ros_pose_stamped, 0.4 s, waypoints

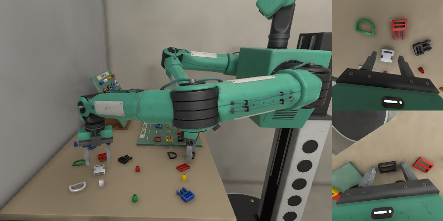R 386 117 13, 0 0 -100, 30 95 0, 71. L 734 225 43, 0 0 -100, -95 -32 0, 60. Base. Camera 493 850 453, 0 -95 -33, -100 -1 2
right_pose: {position: {x: 0.3857, y: 0.1170, z: 0.0126}, orientation: {x: -0.152, y: -0.988, z: 0.001, w: 0.002}}
right_gripper: {position: 0.0709}
left_pose: {position: {x: 0.7345, y: 0.2255, z: 0.0433}, orientation: {x: -0.812, y: 0.584, z: -0.002, w: 0.000}}
left_gripper: {position: 0.0599}
base: {forward: 0.0000, left: 0.0000, turn_left: 0.000}

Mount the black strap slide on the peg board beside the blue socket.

right_pose: {position: {x: 0.3857, y: 0.1168, z: 0.0130}, orientation: {x: -0.152, y: -0.988, z: 0.002, w: 0.003}}
right_gripper: {position: 0.0379}
left_pose: {position: {x: 0.7345, y: 0.2254, z: 0.0433}, orientation: {x: -0.812, y: 0.584, z: -0.002, w: 0.000}}
base: {forward: 0.0001, left: 0.0000, turn_left: 0.000}
